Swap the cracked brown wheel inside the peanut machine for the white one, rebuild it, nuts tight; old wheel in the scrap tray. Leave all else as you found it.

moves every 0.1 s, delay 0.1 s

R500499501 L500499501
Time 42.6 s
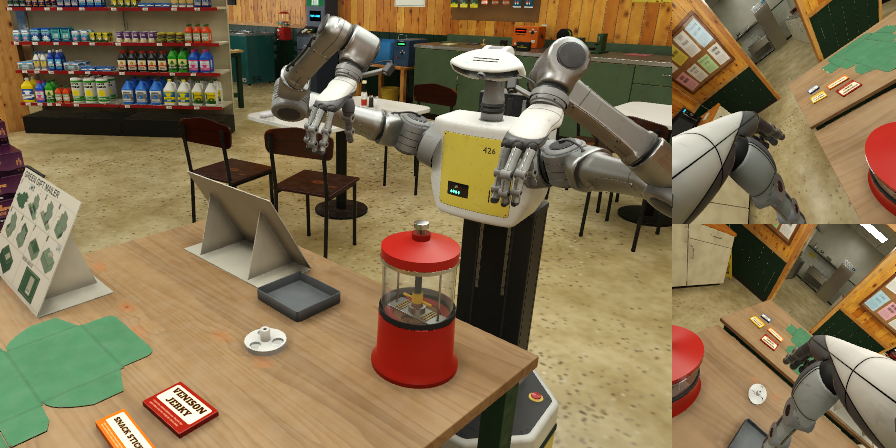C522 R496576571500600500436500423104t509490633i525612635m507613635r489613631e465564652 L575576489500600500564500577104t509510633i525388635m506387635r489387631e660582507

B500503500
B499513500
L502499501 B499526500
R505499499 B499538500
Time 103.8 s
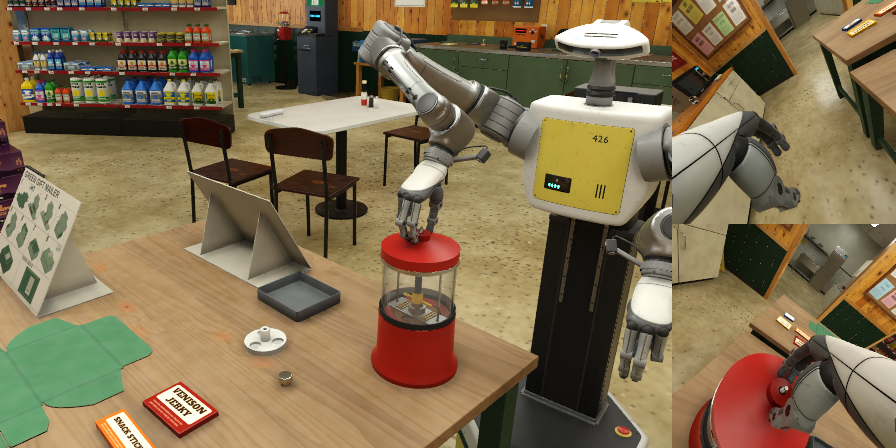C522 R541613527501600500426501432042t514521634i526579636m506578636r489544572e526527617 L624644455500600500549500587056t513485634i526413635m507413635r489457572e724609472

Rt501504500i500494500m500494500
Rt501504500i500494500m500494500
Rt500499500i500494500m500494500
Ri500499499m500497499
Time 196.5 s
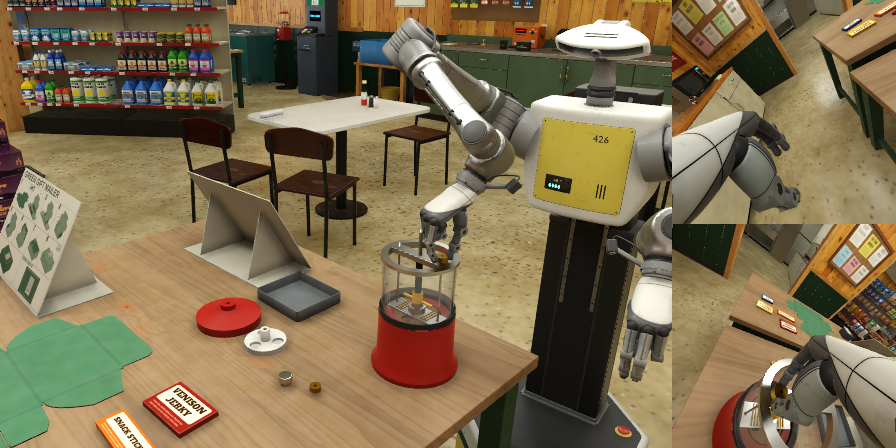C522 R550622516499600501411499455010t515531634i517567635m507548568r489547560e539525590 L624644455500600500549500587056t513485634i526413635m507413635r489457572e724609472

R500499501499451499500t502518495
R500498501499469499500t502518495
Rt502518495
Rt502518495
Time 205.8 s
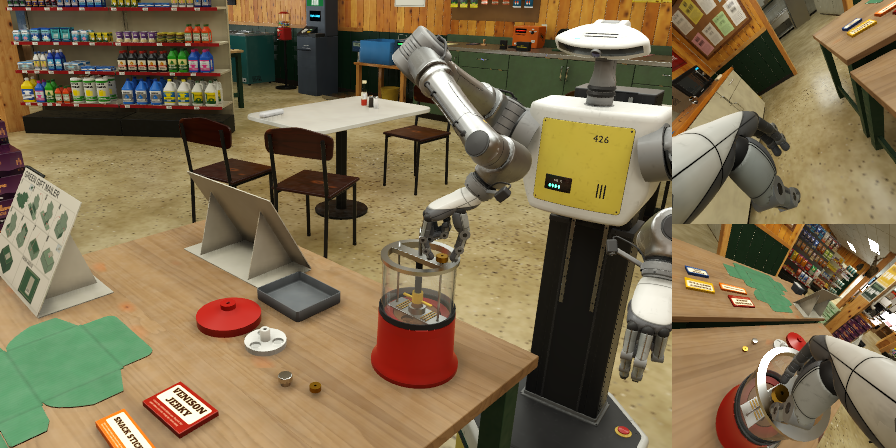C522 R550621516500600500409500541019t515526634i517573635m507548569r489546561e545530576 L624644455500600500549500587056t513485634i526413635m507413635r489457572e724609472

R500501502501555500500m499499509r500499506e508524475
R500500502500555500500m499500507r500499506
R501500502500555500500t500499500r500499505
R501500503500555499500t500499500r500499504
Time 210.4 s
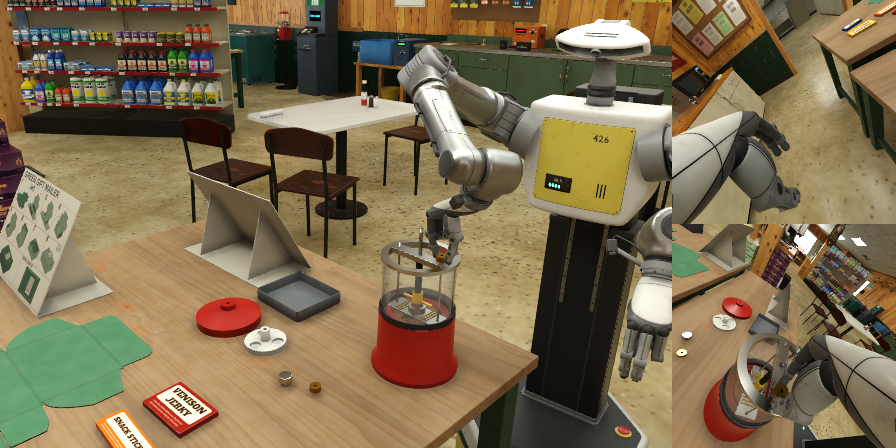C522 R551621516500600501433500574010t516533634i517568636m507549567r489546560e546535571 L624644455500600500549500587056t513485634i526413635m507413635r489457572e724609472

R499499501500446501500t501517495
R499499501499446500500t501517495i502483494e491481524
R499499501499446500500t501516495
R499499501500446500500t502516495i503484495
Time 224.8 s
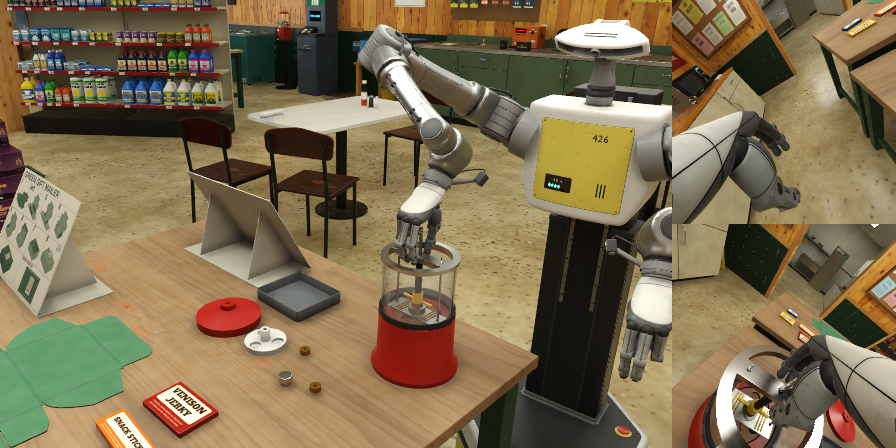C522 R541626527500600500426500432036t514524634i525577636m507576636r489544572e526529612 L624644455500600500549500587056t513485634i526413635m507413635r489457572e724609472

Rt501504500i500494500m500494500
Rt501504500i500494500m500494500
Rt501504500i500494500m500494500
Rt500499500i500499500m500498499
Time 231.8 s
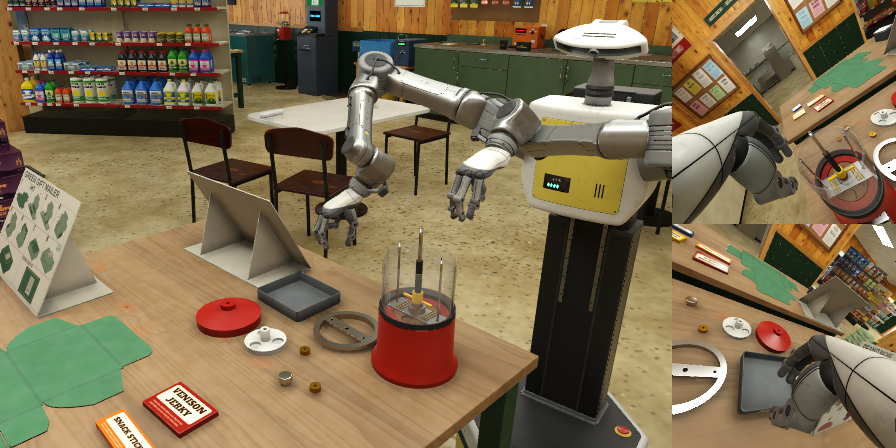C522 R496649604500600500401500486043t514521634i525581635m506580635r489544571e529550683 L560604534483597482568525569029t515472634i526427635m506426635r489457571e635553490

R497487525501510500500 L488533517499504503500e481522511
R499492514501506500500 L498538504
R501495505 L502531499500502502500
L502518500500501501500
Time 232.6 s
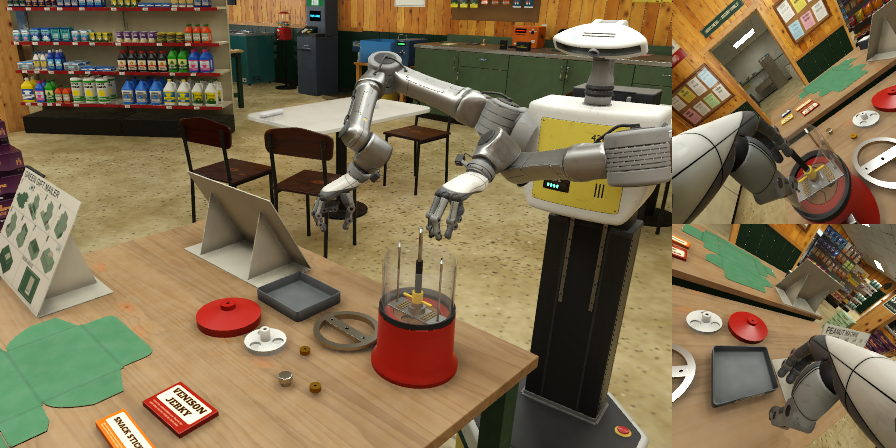C522 R495644613500600500400500499043t514521634i525581635m506580635r489544571e533551689 L555619541479596481570528565029t515472634i526427635m506426635r489457571e629563492

hold
hold
hold
R502499500 L503499499
hold
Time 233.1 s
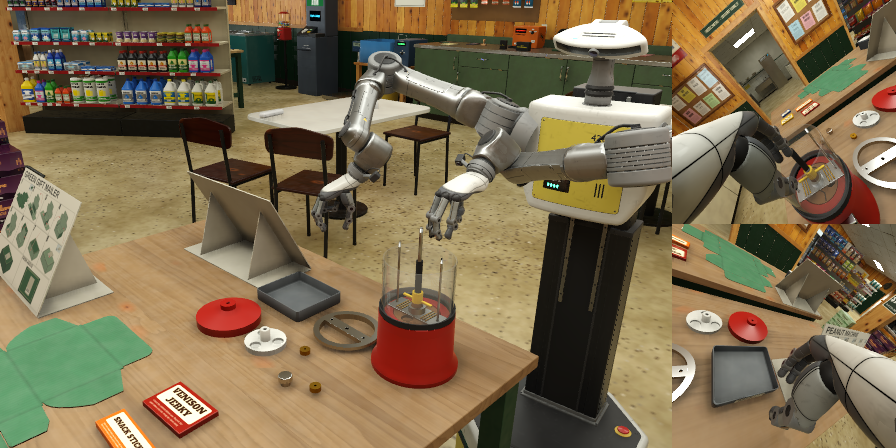C522 R495644613500600500400500499043t514521634i525581635m506580635r489544571e533551689 L555619541479596481570528565029t515472634i526427635m506426635r489457571e630563492

R502498499
hold
hold
L502509501t500499500i500501500m500502500
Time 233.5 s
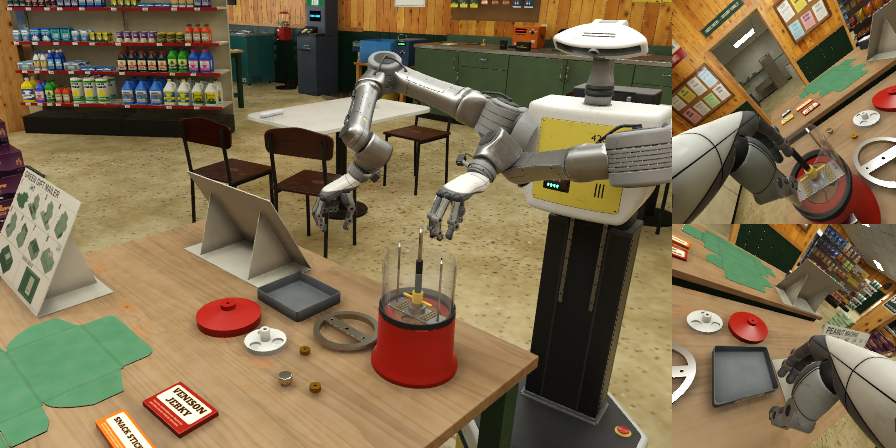C522 R495644613500600500400500499043t514521634i525581635m506580635r489544571e533551689 L555619541479596481570528565029t515472634i526427635m506426635r489457571e630563492

L502518500t500496500
L502522500t501490498i499504499m500505498r500500498
L502520499t500499500i500501500m500501500r499500500e497511502
L502518500r500500501
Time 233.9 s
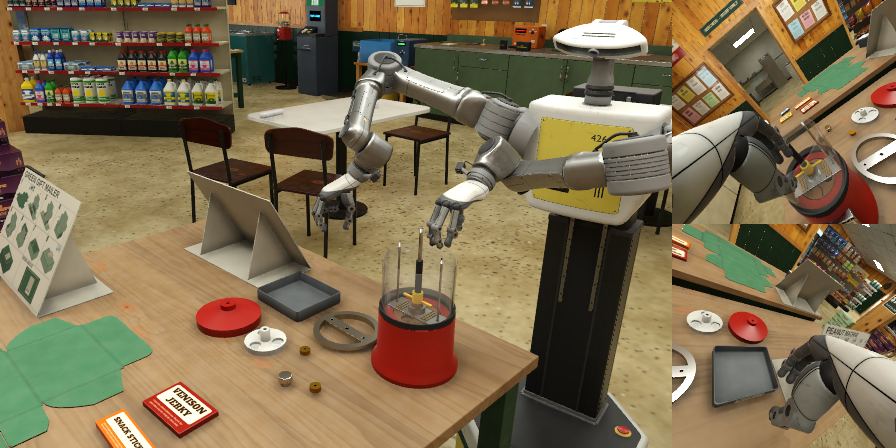C522 R495644613500600500400500499043t514521634i525581635m506580635r489544571e533550689 L555627541479596481570528565020t516466633i525429635m506430635r489457570e629568492

L502515500t499505501r500500501
L502509501499500500500
hold
L501499500
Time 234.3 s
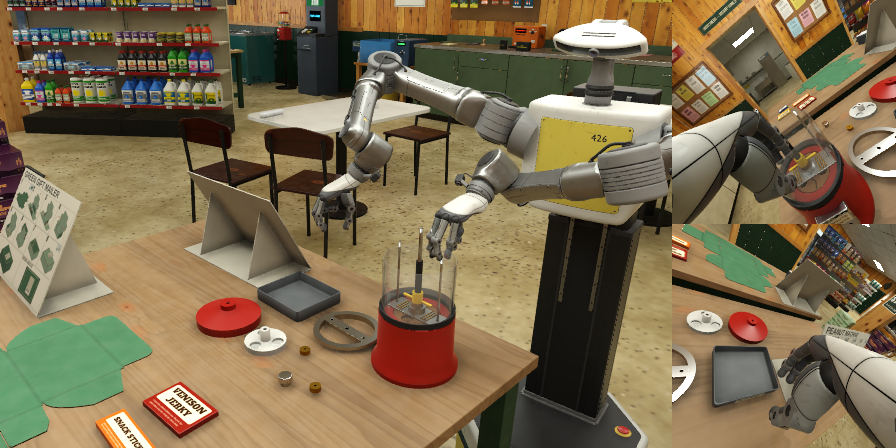C522 R495644613500600500400500499043t514521634i525581635m506580635r489544571e533550689 L555632541479596480570528565025t515470634i526429635m506429635r489457571e628571492

hold
Lt500498500i500501500m500502500
Lt501495500i500504500m500505500
Lm500505500
Lt501496500i500505500m500505500
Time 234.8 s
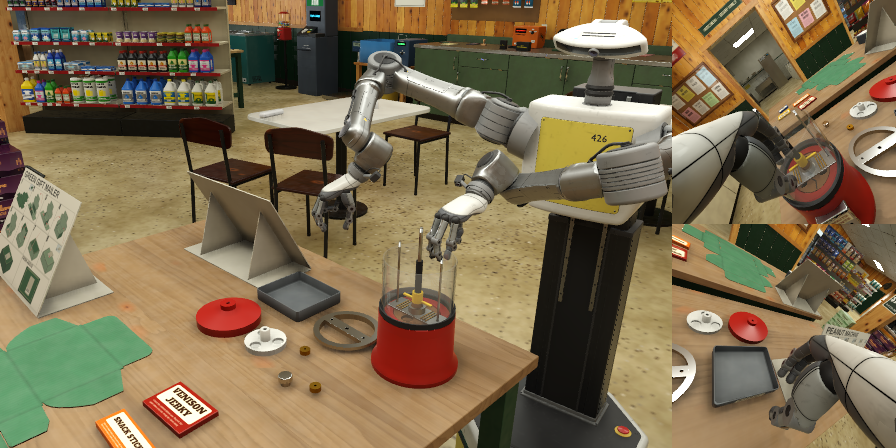C522 R495644613500600500400500499043t514521634i525581635m506580635r489544571e533550689 L555632541479596480570528565020t516467634i526431635m506432636r489457571e628571492

Lt501496500i500505500m500505500
Li500505500m500505500
Lt501496500i500505500m500505500
Lt501496500i500505500m500505500
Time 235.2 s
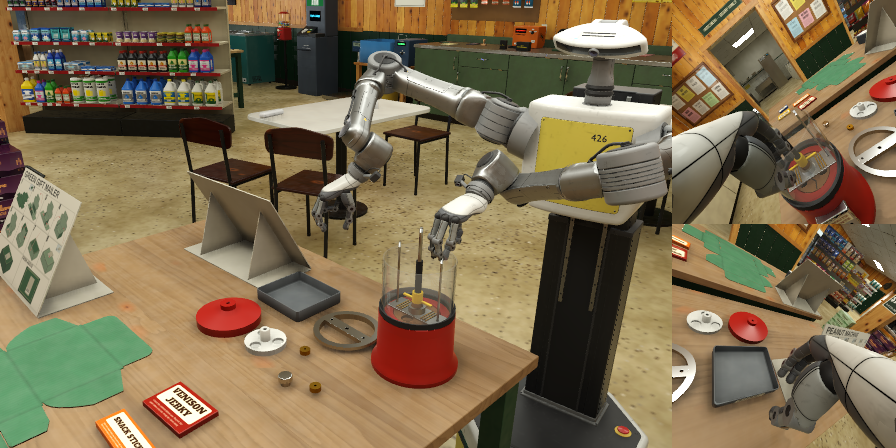C522 R495644613500600500400500499043t514521634i525581635m506580635r489544571e533550689 L555632541479596480570528565010t516463634i526436635m506437636r489457571e628571492

Li500505500m500505500
Lt501497500i500505500m500505499
Lt500499500m500501499
Lt502483494i498508497m500509495r500500498
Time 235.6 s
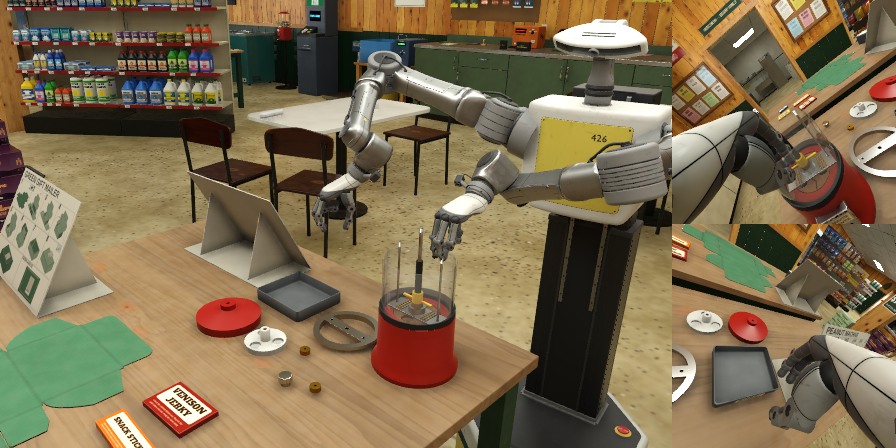C522 R495644613500600500400500499043t514521634i525581635m506580635r489544571e533550689 L555632541479596480570529565002t517460634i526442636m507442636r489457571e628571492

Lt504467483i496515492m499516490r500500497
Lt506456473i494521488m498522486r500500497
Lt506458474r500500497
Lt506459475i494521489m500522486r500500497
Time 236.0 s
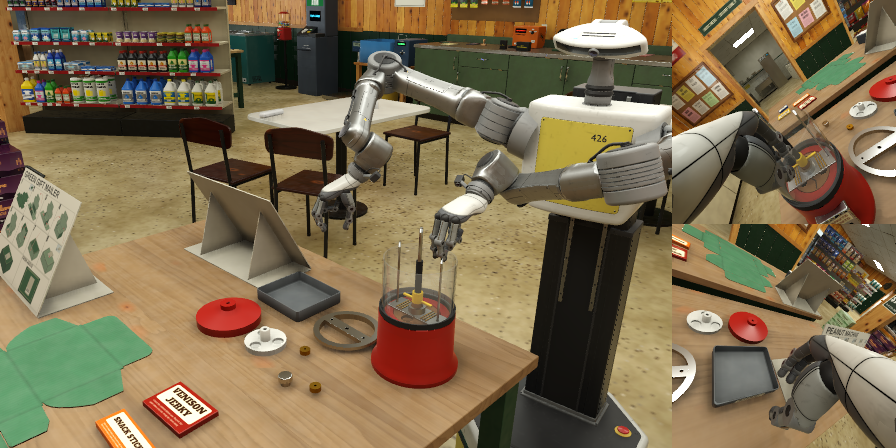C522 R495644613500600500400500499043t514521634i525581635m506580635r489544571e533550689 L555632541480596480571528565000t517457633i526443635m505443635r489456568e628571492

Lt505460476i494522489r500500497
Lt505460476r500500497
L502498500t505460476r500499497
L502492500499500502500t505460476r500499497
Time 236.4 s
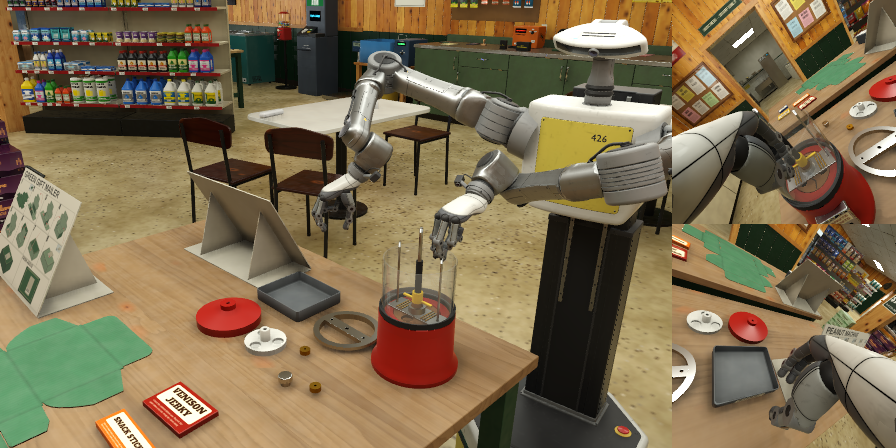C522 R495644613500600500400500499043t514521634i525581635m506580635r489544571e533550689 L555632541480596480571528565000t518456633i525443635m507443635r489456565e628571492

L502486501497500504500t505460476r500499497
L502482501496499505500t505460476r500499498
L503479502496499505500t505460476e498489503
L502472501497500503500t505460476i494523488r500498499e500483503
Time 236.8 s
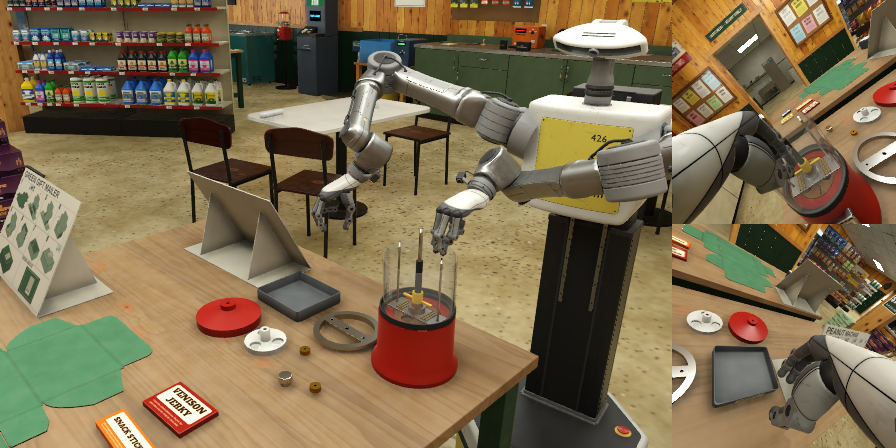C522 R495644613500600500400500499043t514521634i525581635m506580635r489544571e533550689 L555627541475594477569534564000t518456633i526442635m507442635r489455561e628568493

L502464500t505460476e503475502
L501455500t505460476i494523488e506473499
L502449501t505460476m497523485e507470501
L502446500t505460476e510457504
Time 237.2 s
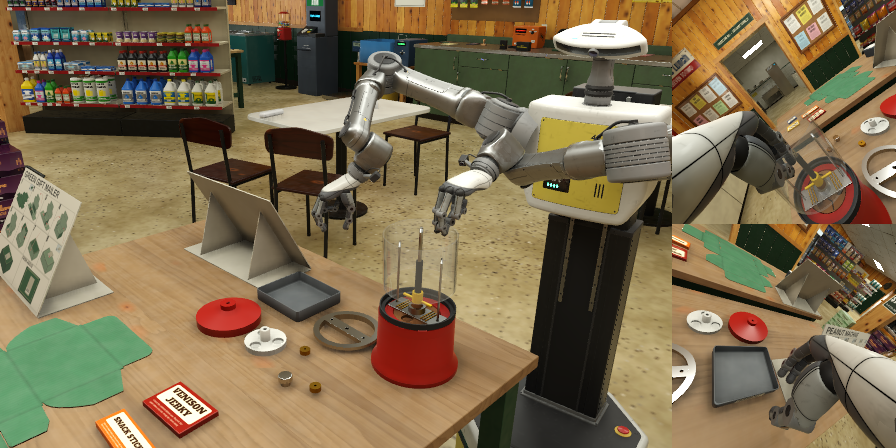C522 R495644613500600500400500499043t514521634i525581635m506580635r489544571e533551689 L555612541474593476568536563000t518456633i526442635m507442635r489453560e630557493

L502446500t505460476e512449508
L501445501t505460476e513455507
L501447501t504461476e512466506
L502455500t504460476e510475505
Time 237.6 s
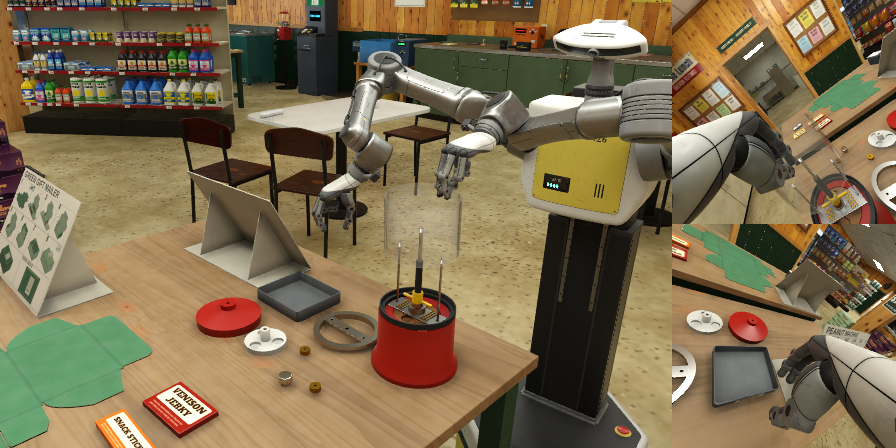C522 R495644613500600500400500499043t514521634i525581635m506580635r489544571e533551689 L555590541474593475568536563000t518456633i526442635m507442635r489453560e636539495

L501464498t504461476e509482502
L498479488499502501500t504461477e511494494
L494491477499505501500t504461477e515505484
R502499500 L490499463500509501500t504461477e522517473
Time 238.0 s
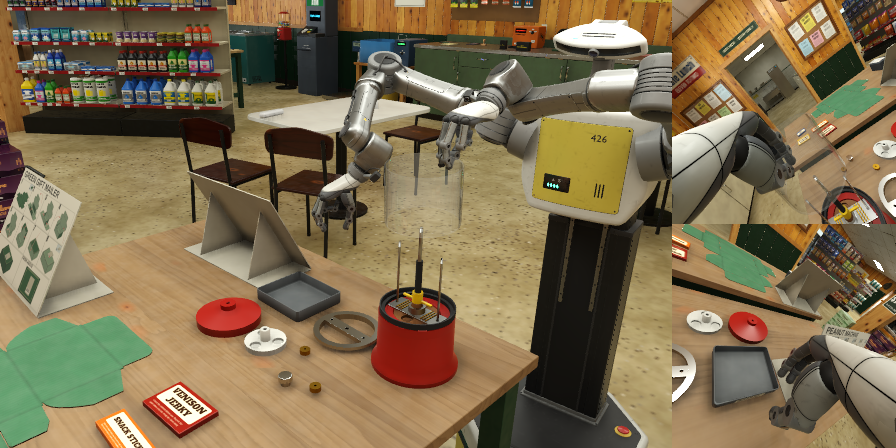C522 R495644613500600500400500499043t514521634i525581635m506580635r489544571e533551689 L554578538473593476570536562000t518456633i526442635m507442635r489453560e641535493

L487499453500511501500t504461477e526525468
L486499447500512501500t504461477
L486498447499512502500t504461477
L486498447499512502500t504461477
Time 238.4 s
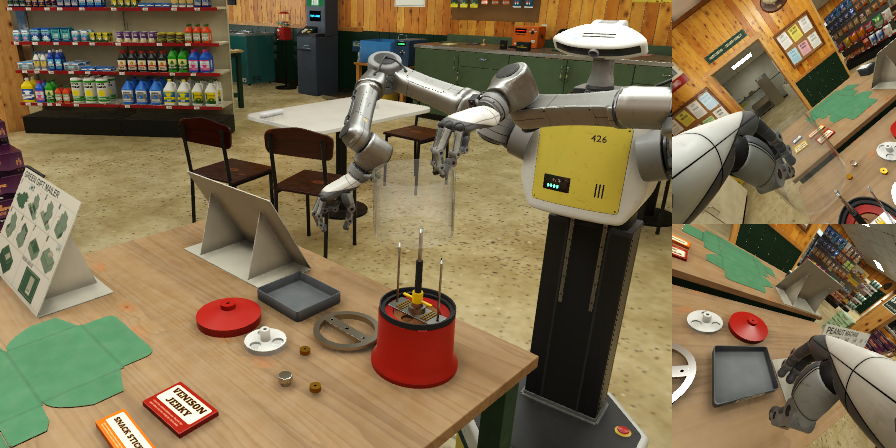C522 R495644613500600500400500499043t514521634i525581635m506580635r489544571e533551689 L548578519471594480579535551000t518456633i526442635m507442635r489453560e652544481

L485499448500512502500t504461477e524518481
L485499447500512502500t504461477e521515485
L485499447500513502500t504461477
L485500446500513501500t504461477
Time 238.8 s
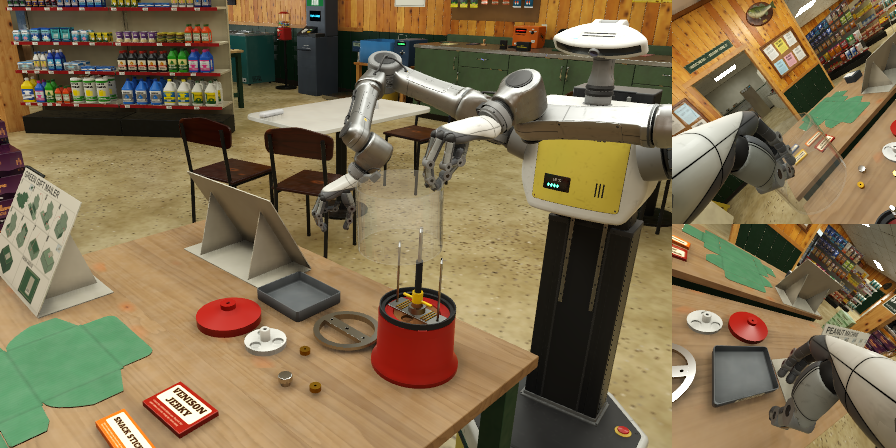C522 R495644613500600500400500499043t514521634i525581635m506580635r489544571e533551689 L541578498467593486586536537000t518456633i526442635m507442635r489453560e661550475

L485503448500513502500t504461477
L487513452500514502500t504461477m497524485
L489526458499514502500t504461477
L492539468499514502500t504461477e497522496
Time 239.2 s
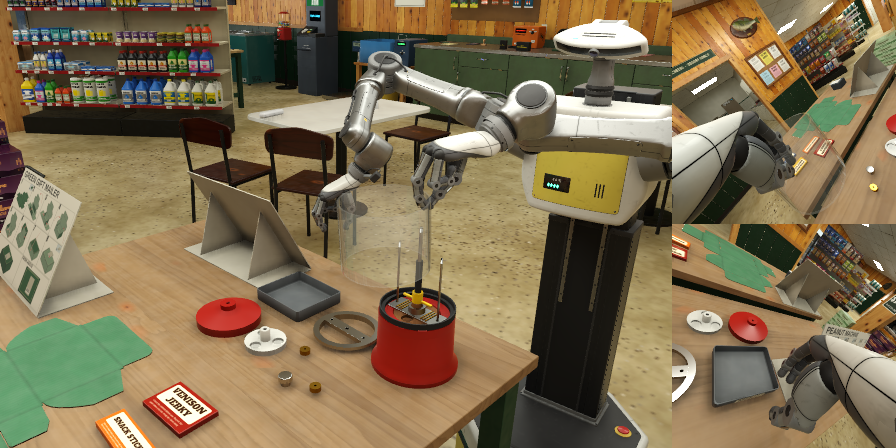C522 R495644613500600500400500499043t514521634i525581635m506580635r489544571e533551689 L534582478466594493592535519000t518456633i526442635m507442636r489453560e663555472

L495547479500513502500t504461477
L497551485500512502500t504461477
L498552488500512501500t504461477
L498552488500512501500t504461477
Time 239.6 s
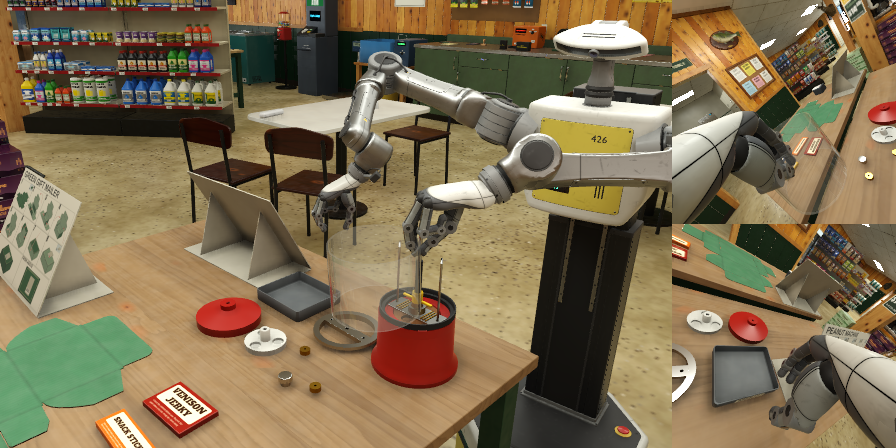C522 R495644613500600500400500499043t514521634i525581635m506580635r489544571e533551689 L531602469464593499593536502000t518456633i526442635m507442636r489453560e662565471

L498552489500512501500t504461478
L498552488500512501500t504461477
L498552488500512501500t504461478
L498551488500512501500t504461477
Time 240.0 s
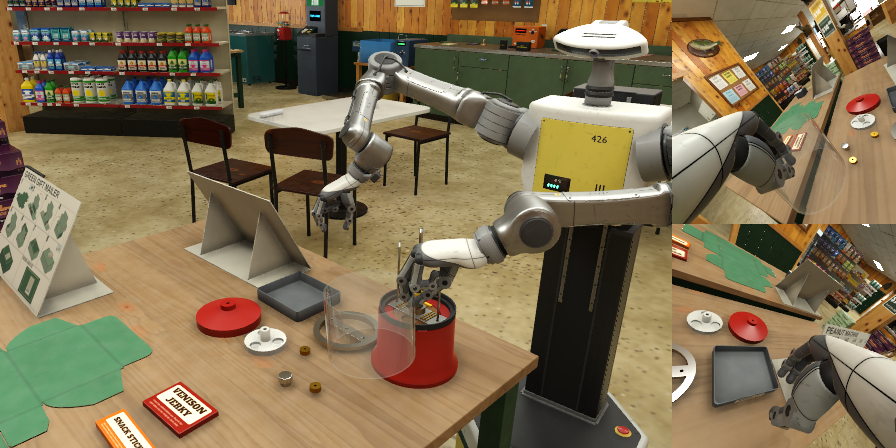C522 R495644613500600500400500499043t514521634i525581635m506580635r489544571e533551689 L529624464464593505592536486000t518456633i526442635m507442636r489453560e656582473

L498551489499511501500t504461477
L499547492499509501500t504461477
L500544495499507500500t503461478
L501538497500505500500t503461478e470517523
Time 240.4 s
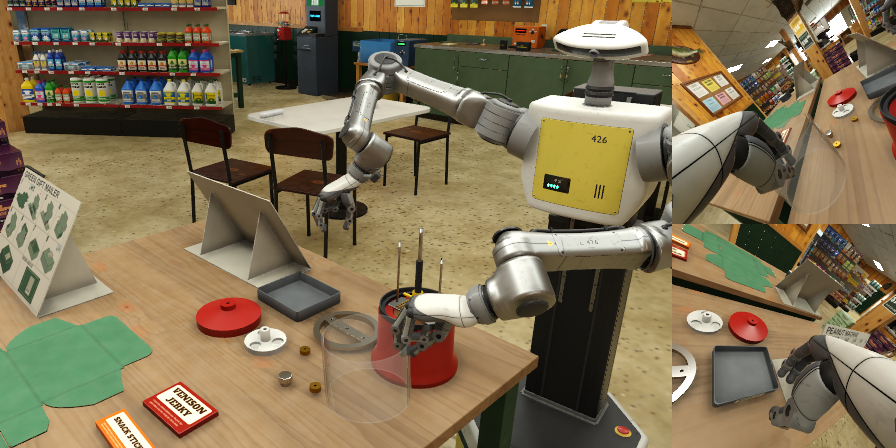C522 R495644613500600500400500499043t514521634i525581635m506580635r489544571e533551689 L528645460465593510589536473000t518456633i526442635m507442636r489453560e646598480

L501533498500503501500t503462478
L502525499t503461478
L503519500t503461478m497524484
L503508500499500500500t503461478
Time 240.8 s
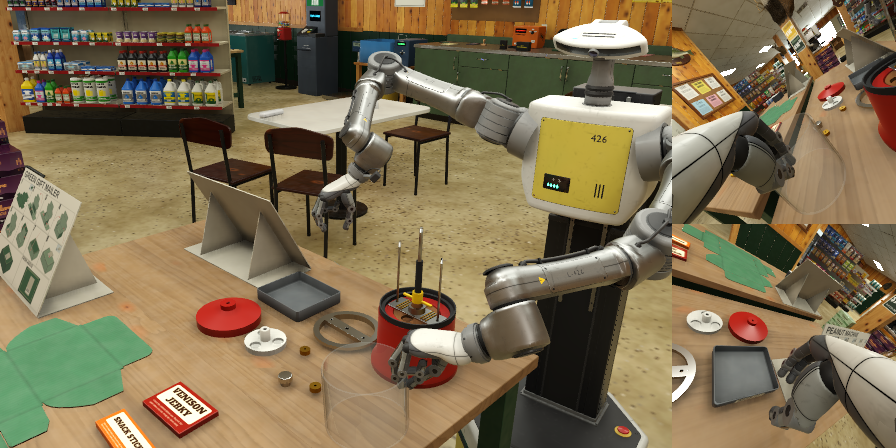C522 R495644613500600500400500499043t514521634i525581635m506580635r489544571e533551689 L528659459465593512588537469000t518456633i526442635m507442636r489453560e639603487

L502501501t503461478
Lt503461478
Lt503461478m497524484
Lt503462478
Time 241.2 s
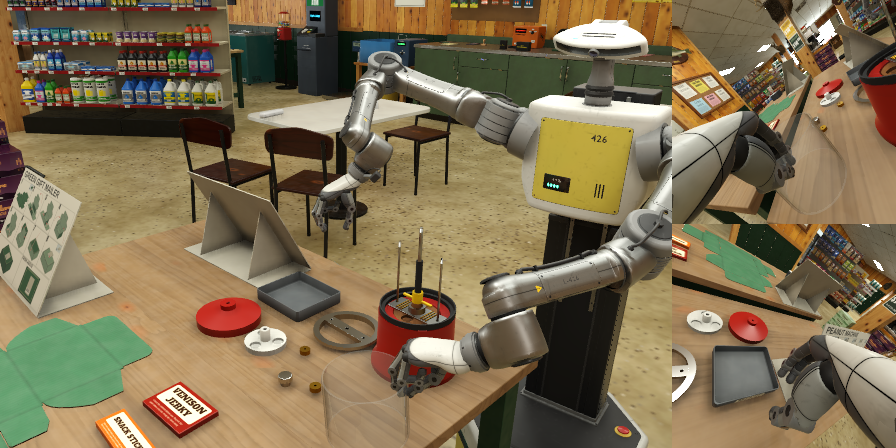C522 R495644613500600500400500499043t514521634i525581635m506580635r489544571e533551689 L528661459466593511588536469000t518456633i526442635m507442636r489453560e638603488

L503497502t503462478
Rt500499501i500501501 L503497502501500501500t503462478
Rt499492502i499509502m499491496 Lt503462478
Rt497482502i495520502m499476478 Lt503462478
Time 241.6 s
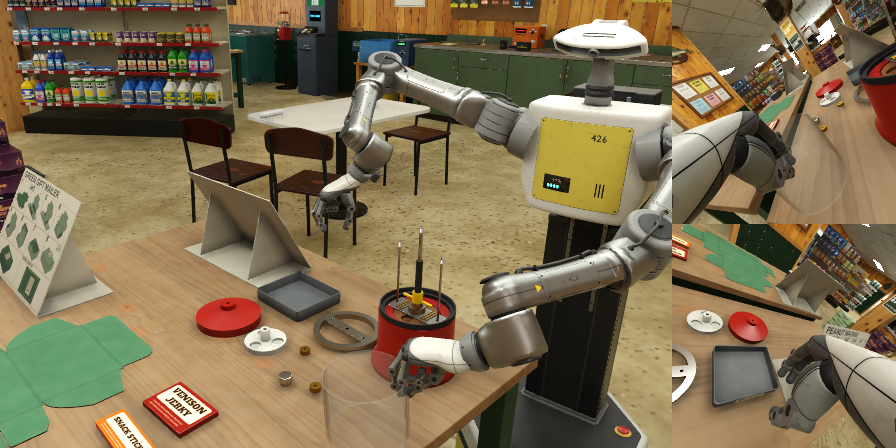C522 R495644613500600500400500499044t514520634i525582636m506580635r489544571e533551689 L528661459466593512588536469000t518456633i526442635m507442636r489453560e637603488

Rt496474499i495526499m500469458 Lt503462478
Rt497477497i494521496m501478453 Lt503462478
Ri495511497m501492470 Lt503462478
Lt503462478
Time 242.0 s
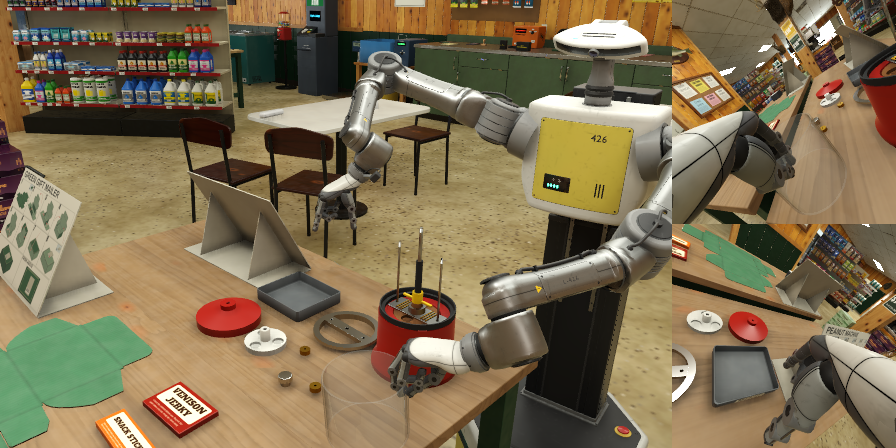C522 R495644613500600500400500499068t509494634i519609636m506547588r489544571e533551689 L528661459466593512588536469000t518456633i526442635m507442636r489453560e637603488

Rm500500496 Lt503462478
Rt500499500 Lt503462478
Lt503462478
R503496497499501501500t501506501i500494501 Lt503462478
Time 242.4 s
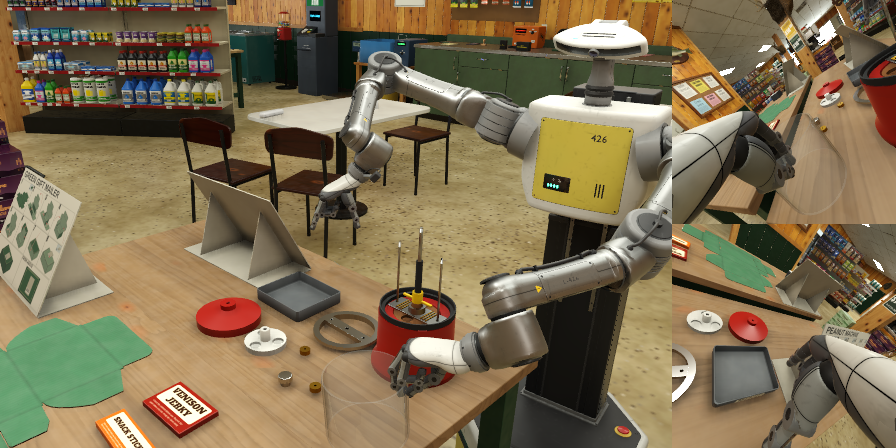C522 R495644613500600500400500499074t509490633i516612634m506547581r489544571e533551689 L528661459466593512588536469000t518456633i526442635m507442636r489453560e637603488

R507491490498502501500t502510501i500490501 Lt503462478
R512484481496505501500t502512501i500488501 Lt503462478
R518476472494507501500t502511500i500489500 Lt503462478
R522471466493509502500t502511500i500490500 Lt502462478
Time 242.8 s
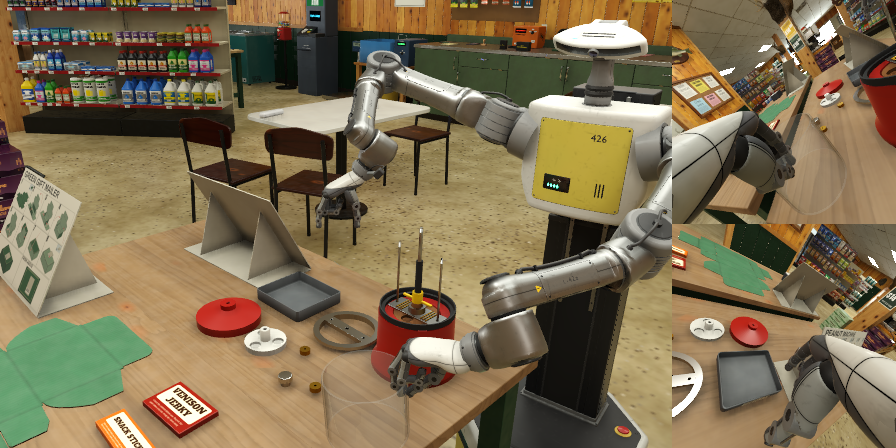C522 R499638606499600495400499506054t511503634i516599636m506547581r489544571e531549685 L528661459466593512588536469000t518456633i526442635m507442636r489453560e637603488

R523469463493510502500t502511500i500489500 Lt502462478
R523469462492510502500t502511500i500489500 Lt502462478
R524469461492509501500t502510500i500489500 Lt502462478
R524469462492509501500t502510500i500489500e488483457 Lt502462478
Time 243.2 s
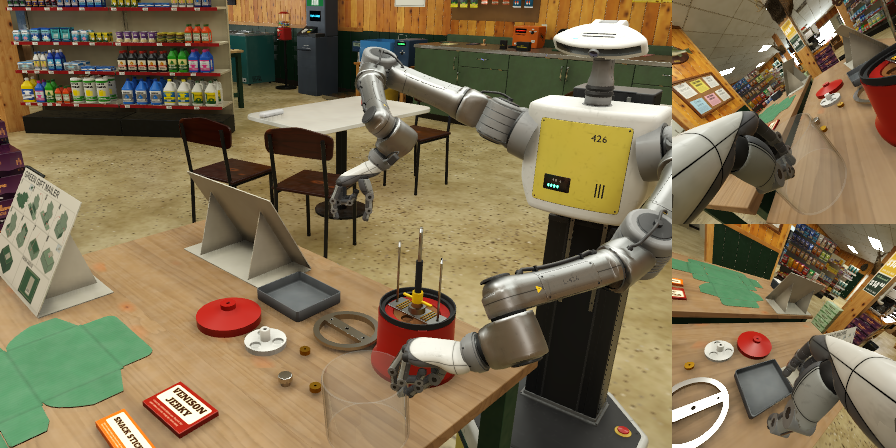C522 R507626590494599484402498520034t513516634i516585636m506547580r489544571e525545673 L528661459466593512588536469000t518456633i526442635m507442636r489453560e637603488

R524469462493510501500t502508500i500489500 Lt502462478
R524469461492510502500t501507500i500495500 Lt502462478
R524469461492510502500t499497500 Lt502462479
R524470461492510502500t500506499i501489498m500500498r500500499 Lt502462479
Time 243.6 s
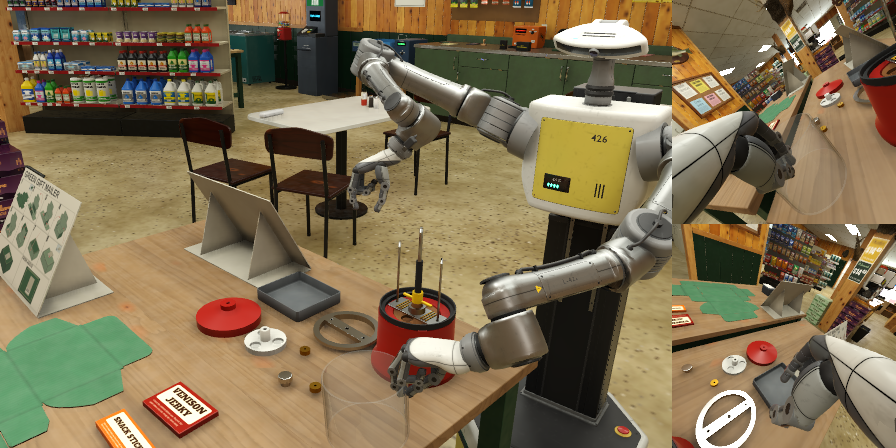C522 R516613573489596474406498534022t514524634i517576636m506547580r489544571e522537655 L528661459466593512588536469000t518456633i526442635m507442636r489453560e637602488

R525473460492510502500t500500501i500498500m500499500r500499500e501481445 Lt502462479m497524483
R527479458493510503500t501504500m500500501 Lt502462479
R528485455493510503500t500505499i500498499m500500501r500500501 Lt502462479
R529491453493510504500t500502500i499501500 Lt502462479
